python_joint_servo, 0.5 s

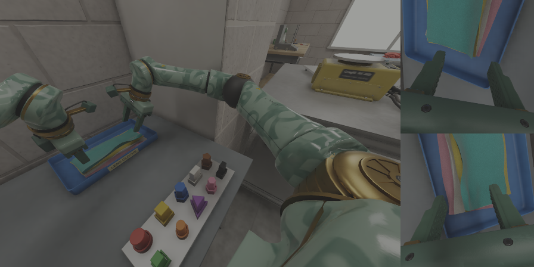R joints 109 36 -85 73 -104 82 -91, 695 -167 119, 28 39 -88, 92 16 36, 56. L joints 126 4 -111 69 -111 86 -41, 663 10 114, 36 5 -93, -92 -15 -36, 56. Torso joints 176. Base. Camera 205 -60 417, 55 -54 -63, -70 -71 0
right.servo_j([1.909, 0.624, -1.487, 1.280, -1.823, 1.430, -1.582])
right.gripper.move(0.056)
left.servo_j([2.199, 0.064, -1.929, 1.211, -1.929, 1.502, -0.714])
left.gripper.move(0.056)
torso.move(0.176)
base.move(0.000, 0.000, 0.000)

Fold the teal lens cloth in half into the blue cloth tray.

right.servo_j([2.040, 0.610, -1.480, 1.412, -1.825, 1.566, -1.442])
right.gripper.move(0.110)
left.servo_j([2.359, 0.216, -1.895, 1.415, -1.858, 1.620, -0.756])
left.gripper.move(0.109)
